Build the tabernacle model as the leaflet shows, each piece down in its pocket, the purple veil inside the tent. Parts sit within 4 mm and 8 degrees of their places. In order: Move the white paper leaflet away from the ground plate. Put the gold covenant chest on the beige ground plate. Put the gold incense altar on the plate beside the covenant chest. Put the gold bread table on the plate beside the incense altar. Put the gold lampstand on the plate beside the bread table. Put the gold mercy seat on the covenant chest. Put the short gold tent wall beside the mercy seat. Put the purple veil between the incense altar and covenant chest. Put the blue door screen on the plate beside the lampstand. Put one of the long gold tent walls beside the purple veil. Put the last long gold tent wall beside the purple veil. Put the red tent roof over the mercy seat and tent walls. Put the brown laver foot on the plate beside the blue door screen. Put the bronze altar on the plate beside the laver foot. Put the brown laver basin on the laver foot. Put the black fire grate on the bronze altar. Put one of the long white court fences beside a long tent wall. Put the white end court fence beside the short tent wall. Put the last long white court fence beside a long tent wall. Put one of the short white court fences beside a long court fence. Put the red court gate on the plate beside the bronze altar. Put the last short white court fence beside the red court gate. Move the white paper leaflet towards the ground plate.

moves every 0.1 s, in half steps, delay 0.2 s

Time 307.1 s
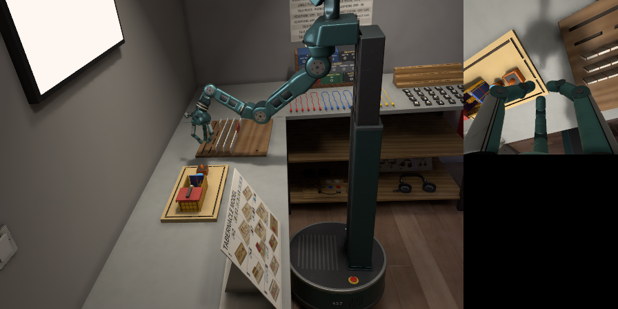C528 R440708678502600493591502542023t500480652i517510652m483510652e512678671

R524466599496524498500
R522464598496524498500
R522464598497524497500
R524466599497524497500
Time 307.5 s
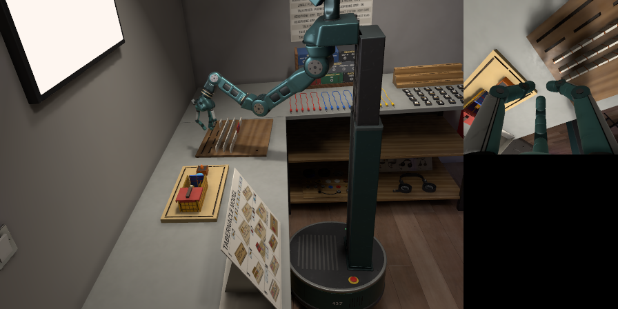C528 R444701699501599488597502525023t500480652i517510652m483510652e513673683

R525466598497524497500
R525466598497524500500
R524466599497524500500
R524466596499522499500
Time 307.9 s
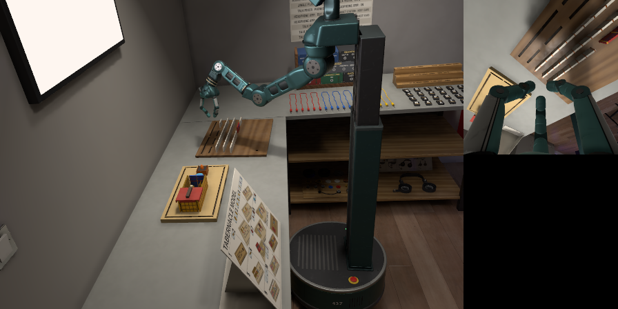C528 R450693721500599485600501507023t500480652i517510652m483510652e515665696

R523470586500520500500
R517476573500516500500
R512484553500512500500
R508490533500508500500
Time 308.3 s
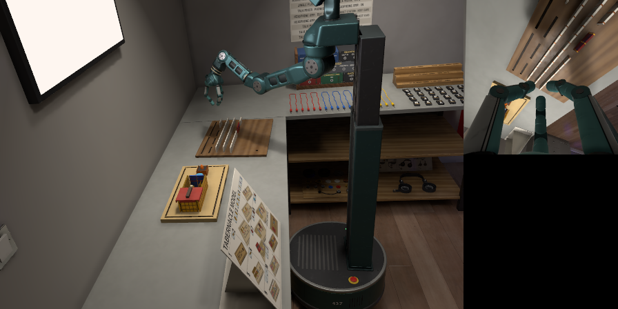C528 R455686741498598483600500490023t500480652i517510652m483510652e517655707

R503498516
R501500507
hold
hold
